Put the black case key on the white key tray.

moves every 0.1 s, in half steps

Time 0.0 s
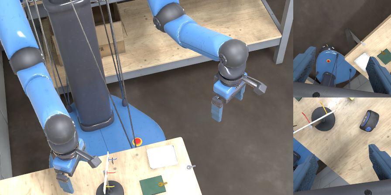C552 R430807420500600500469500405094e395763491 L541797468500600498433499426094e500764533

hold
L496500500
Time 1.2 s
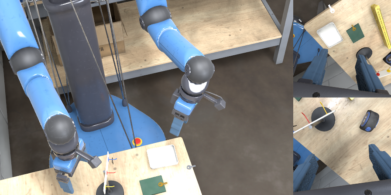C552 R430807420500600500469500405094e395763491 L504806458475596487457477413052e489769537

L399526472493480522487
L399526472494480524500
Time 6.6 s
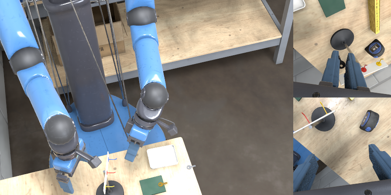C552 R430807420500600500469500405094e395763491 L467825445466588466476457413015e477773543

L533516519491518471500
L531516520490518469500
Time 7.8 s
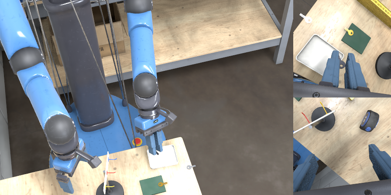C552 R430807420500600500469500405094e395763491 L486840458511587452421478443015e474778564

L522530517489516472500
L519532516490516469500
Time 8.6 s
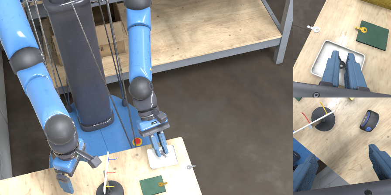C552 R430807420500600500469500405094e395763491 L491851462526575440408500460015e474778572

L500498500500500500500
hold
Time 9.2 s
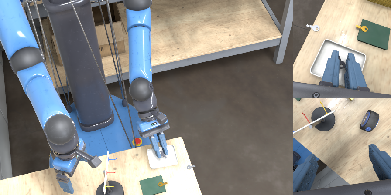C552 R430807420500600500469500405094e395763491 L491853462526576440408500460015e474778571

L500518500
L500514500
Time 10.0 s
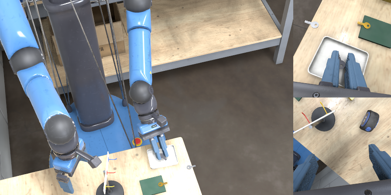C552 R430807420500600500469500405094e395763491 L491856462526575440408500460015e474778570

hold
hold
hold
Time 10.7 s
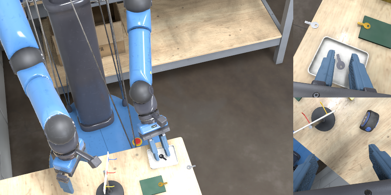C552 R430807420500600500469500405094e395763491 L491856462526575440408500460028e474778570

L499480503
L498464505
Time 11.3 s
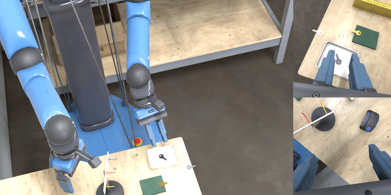C552 R430807420500600500469500405094e395763491 L489837466526576440408500460028e474778579

L491444523
L493462515
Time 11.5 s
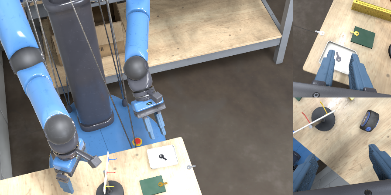C552 R430807420500600500469500405094e395763491 L488832468526575440408500460028e474778582

L495478510
L500490504
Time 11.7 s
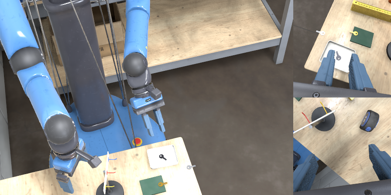C552 R430807420500600500469500405094e395763491 L487830469526576440408500460028e474778584

hold
L500500500
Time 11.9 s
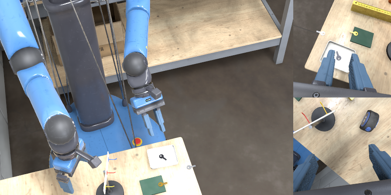C552 R430807420500600500469500405094e395763491 L487830469526576440408500460028e474778584

hold
hold
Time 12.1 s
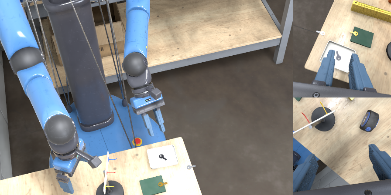C552 R430807420500600500469500405094e395763491 L487830469526576440408500460028e474778584

hold
hold
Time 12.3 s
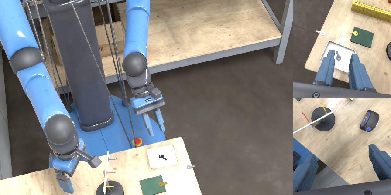C552 R430807420500600500469500405094e395763491 L487830469526575440408500460028e474778584

hold
hold
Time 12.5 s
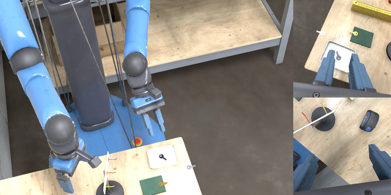C552 R430807420500600500469500405094e395763491 L487830469526575440408500460028e474778584

done
